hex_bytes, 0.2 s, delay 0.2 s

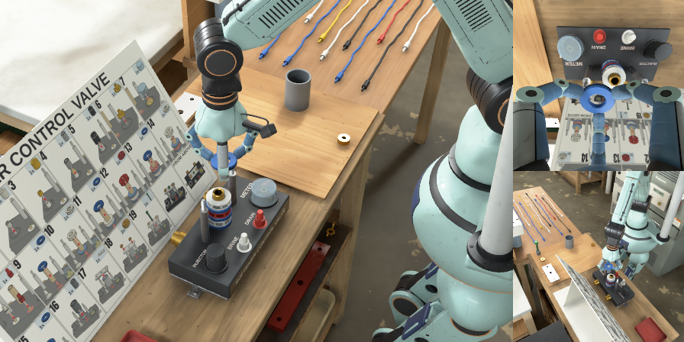R -53 892 913, 1 100 1, -83 1 -55, 41, tips 0 -31 133, 24 14 132, -24 14 133. Base. Camera 1067, 1 71 71, 100 -1 0

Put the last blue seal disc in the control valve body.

82D8348A27F07F881CD03800800800800800800800800800800800800
